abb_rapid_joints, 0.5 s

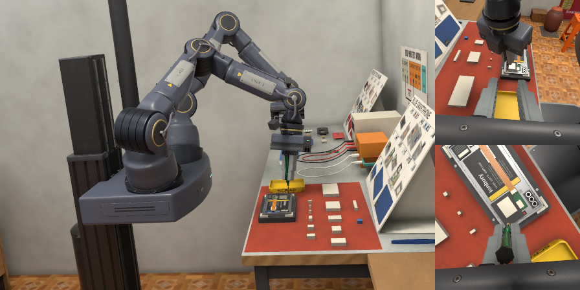R joints -70 81 -65 89 42 70 121, 420 -5 856, -14 -24 -96, -86 50 0, 8. L joints 30 32 7 104 40 70 43, 421 176 963, 1 -91 -42, -100 0 0, 24. Torso joints 506. Base. Camera 486 -1441 1286, -18 96 -22, 98 16 -10
T_ROB_R: MoveAbsJ [-69.9,80.7,-65.5,89.3,41.8,69.9,121.3], vmax, fine, tool0;
T_ROB_R: g_MoveTo 8.3;
T_ROB_L: MoveAbsJ [29.6,31.9,6.5,104.4,39.9,69.8,43.4], vmax, fine, tool0;
T_ROB_L: g_MoveTo 24.2;
Set_torso [506.3];
Set_base [0.0,0.0,0.0];

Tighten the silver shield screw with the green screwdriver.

T_ROB_R: MoveAbsJ [-70.0,80.9,-65.8,89.6,42.6,70.1,122.4], vmax, fine, tool0;
T_ROB_R: g_MoveTo 0.0;
Set_base [0.0,0.1,0.0];
